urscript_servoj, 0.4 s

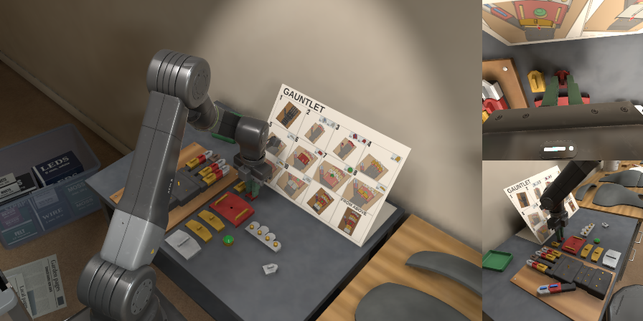R joints -22 51 84 0 46 19, 571 135 15, 0 0 -100, 6 -100 0, 14. Torso joints 446. Base. Camera -113 -556 1057, 49 53 -69, 73 -68 0
servoj([-0.3816, 0.8837, 1.4588, -0.0006, 0.8030, 0.3232])
rq_move(223)
set_torso([0.446])
set_base([0.000, 0.000, 0.0000])

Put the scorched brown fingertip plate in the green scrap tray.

servoj([-0.4283, 0.8114, 1.4127, -0.0005, 0.9214, 0.3697])
set_base([0.000, 0.000, 0.0001])
